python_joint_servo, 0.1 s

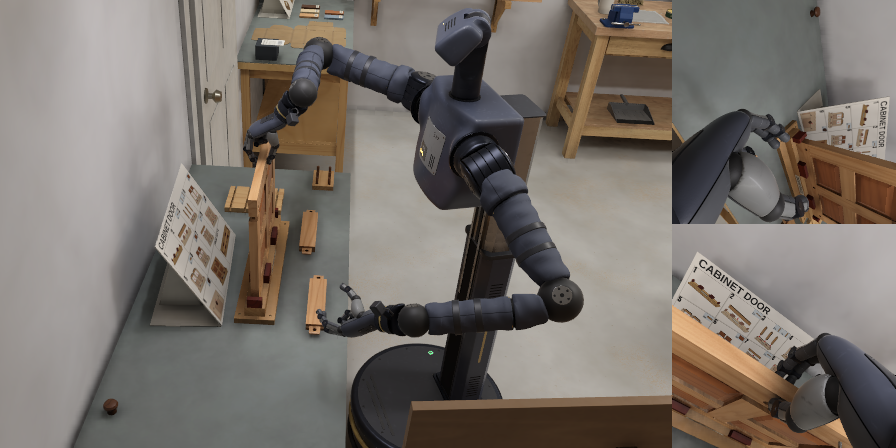R joints 102 40 -93 114 63 -91 88, 542 -144 379, 0 -2 -100, 97 -26 1, 17, tips 15 31 124, 24 62 125, 6 62 125, -10 43 56, -22 42 51. L joints -30 59 4 114 115 -26 62, 434 269 212, 33 -94 4, -65 -20 74, 67, tips 15 -6 124, 24 -88 126, 6 -88 126, -10 -40 66, -22 -39 59. Torso joints 790. Base. Camera 759 1440 1268, -22 -80 -56, -97 23 5
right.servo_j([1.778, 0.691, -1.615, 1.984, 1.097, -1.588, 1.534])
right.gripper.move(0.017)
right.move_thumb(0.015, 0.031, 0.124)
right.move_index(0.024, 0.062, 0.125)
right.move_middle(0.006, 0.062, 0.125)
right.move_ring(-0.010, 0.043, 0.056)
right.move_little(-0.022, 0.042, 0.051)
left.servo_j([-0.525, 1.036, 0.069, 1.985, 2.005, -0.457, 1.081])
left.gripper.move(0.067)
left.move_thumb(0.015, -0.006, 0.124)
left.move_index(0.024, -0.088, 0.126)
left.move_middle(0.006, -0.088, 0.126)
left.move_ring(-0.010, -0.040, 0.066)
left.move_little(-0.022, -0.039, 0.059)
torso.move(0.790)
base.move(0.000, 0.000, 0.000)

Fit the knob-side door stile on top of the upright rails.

right.servo_j([1.774, 0.694, -1.624, 1.990, 1.089, -1.578, 1.545])
right.gripper.move(0.002)
right.move_thumb(0.016, 0.048, 0.118)
right.move_index(0.022, 0.053, 0.122)
right.move_middle(0.006, 0.055, 0.121)
right.move_ring(-0.011, 0.042, 0.056)
right.move_little(-0.021, 0.041, 0.051)
left.servo_j([-0.526, 1.034, 0.070, 1.984, 2.005, -0.458, 1.078])
left.move_ring(-0.010, -0.041, 0.066)
left.move_little(-0.021, -0.039, 0.058)
